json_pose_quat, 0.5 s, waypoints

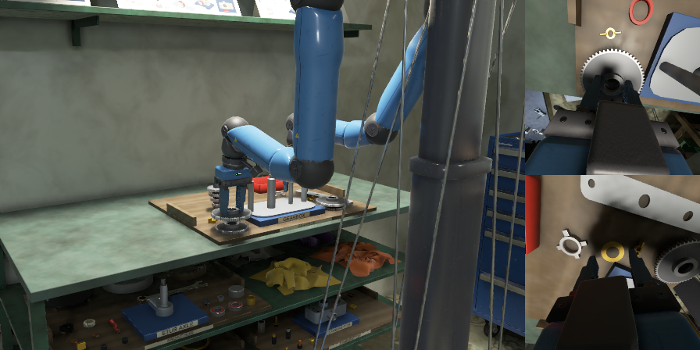R 558 -124 53, 0 0 -100, -79 -62 0, 57. L 418 217 75, 10 0 -99, 0 -100 0, 42. Base. Camera -764 936 483, 80 -56 -22, -57 -82 1
{"right": {"position": [0.558, -0.124, 0.053], "rotation": [0.001, 0.900, -0.436, 0.000], "gripper": 0.057}, "left": {"position": [0.418, 0.217, 0.075], "rotation": [0.000, -0.999, -0.001, -0.051], "gripper": 0.042}, "base": [0.000, 0.000, 0.000]}

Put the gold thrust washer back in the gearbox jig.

{"right": {"position": [0.557, -0.123, 0.023], "rotation": [-0.003, 0.900, -0.436, -0.001]}, "left": {"position": [0.418, 0.217, 0.077], "rotation": [-0.001, -0.999, -0.001, -0.051], "gripper": 0.032}}
